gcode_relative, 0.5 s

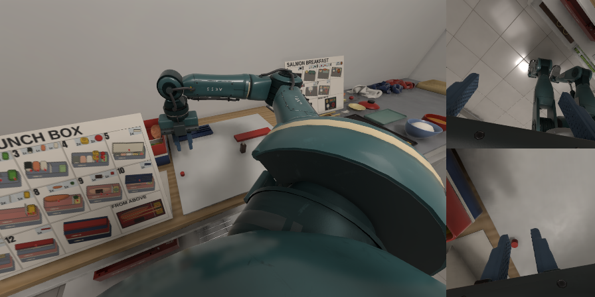R 422 -300 99, 0 1 -100, -63 -77 -1, 29. L 272 330 224, 0 0 -100, 0 -100 0, 110. Base. Head -53 42. Camera 79 -67 441, 45 -59 -67, -80 -60 0

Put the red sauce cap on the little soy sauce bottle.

T1 G91 G1 X-28.8 Y38.1 Z-43.7 A-0.1 B-0.5 C-1.7 S28.8
